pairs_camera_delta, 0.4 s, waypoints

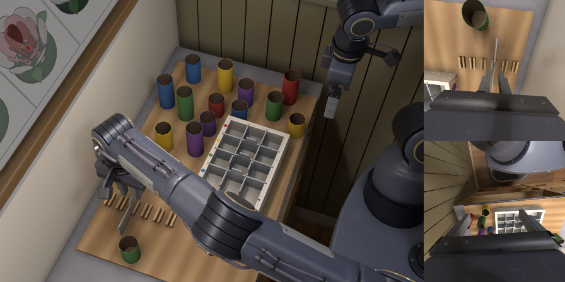R 268 -105 1198, 1 58 82, -35 77 -54, 110. L -186 117 1263, 2 57 82, -94 -28 21, 17. Base. Camera 1183, -1 -58 -82

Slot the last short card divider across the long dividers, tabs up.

R: position x=+0 y=+0 z=+0 | L: position x=+1 y=+26 z=+35 rotation rx=+0.0 ry=-0.2 rz=-0.1 | base forward=+0 left=+0 turn_left=+0.0
